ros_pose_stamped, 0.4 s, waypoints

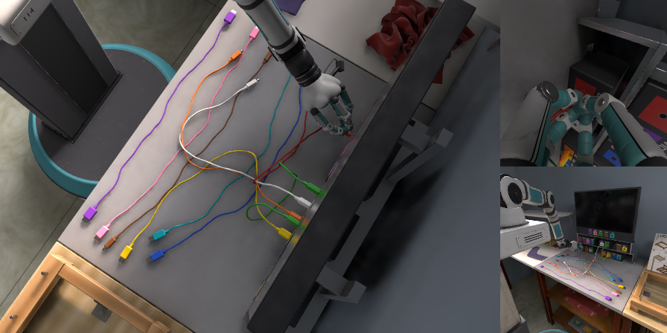R 753 199 48, 84 -23 -49, 23 -67 71, 6, tips 0 -16 144, -3 -4 138, 9 3 143, -2 7 144, -12 2 146. Base. Camera 748 -245 1274, -11 19 -98, 85 53 1
pose: {position: {x: 0.7527, y: 0.1994, z: 0.0485}, orientation: {x: 0.815, y: 0.286, z: 0.415, w: 0.288}}
gripper: {position: 0.0058}
thumb: {thumb_x: 0.0000, thumb_y: -0.0164, thumb_z: 0.1436}
index: {index_x: -0.0032, index_y: -0.0035, index_z: 0.1384}
middle: {middle_x: 0.0086, middle_y: 0.0027, middle_z: 0.1432}
ring: {ring_x: -0.0017, ring_y: 0.0071, ring_z: 0.1437}
little: {little_x: -0.0119, little_y: 0.0020, little_z: 0.1460}
base: {forward: 0.0000, left: 0.0000, turn_left: 0.000}

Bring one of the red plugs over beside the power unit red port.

pose: {position: {x: 0.7571, y: 0.1999, z: 0.0485}, orientation: {x: 0.814, y: 0.283, z: 0.418, w: 0.288}}
gripper: {position: 0.0056}
thumb: {thumb_x: 0.0000, thumb_y: -0.0033, thumb_z: 0.1365}
index: {index_x: -0.0131, index_y: 0.0039, index_z: 0.1302}
middle: {middle_x: -0.0076, middle_y: -0.0098, middle_z: 0.1289}
ring: {ring_x: 0.0082, ring_y: -0.0114, ring_z: 0.1284}
little: {little_x: 0.0146, little_y: 0.0037, little_z: 0.1278}
base: {forward: -0.0004, left: 0.0000, turn_left: 0.000}
